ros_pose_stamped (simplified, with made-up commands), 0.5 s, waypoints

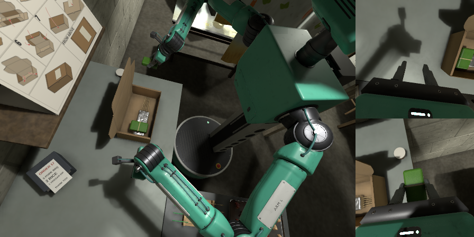R 516 -344 124, 47 -16 -87, -32 -95 0, 53. L 623 233 140, 17 -5 -98, -29 -96 0, 45. Base. Camera 635 343 876, -26 -38 -88, -96 15 23
right_pose: {position: {x: 0.5156, y: -0.3439, z: 0.1241}, orientation: {x: 0.953, y: -0.156, z: 0.256, w: 0.043}}
right_gripper: {position: 0.0533}
left_pose: {position: {x: 0.6229, y: 0.2327, z: 0.1402}, orientation: {x: 0.986, y: -0.144, z: 0.088, w: 0.011}}
left_gripper: {position: 0.0453}
base: {forward: 0.0000, left: 0.0000, turn_left: 0.000}

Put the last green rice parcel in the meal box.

right_pose: {position: {x: 0.5230, y: -0.2229, z: 0.1228}, orientation: {x: 0.954, y: -0.149, z: 0.255, w: 0.042}}
right_gripper: {position: 0.0498}
left_pose: {position: {x: 0.6238, y: 0.2330, z: 0.1395}, orientation: {x: 0.986, y: -0.144, z: 0.088, w: 0.012}}
base: {forward: 0.0000, left: -0.0001, turn_left: 0.000}
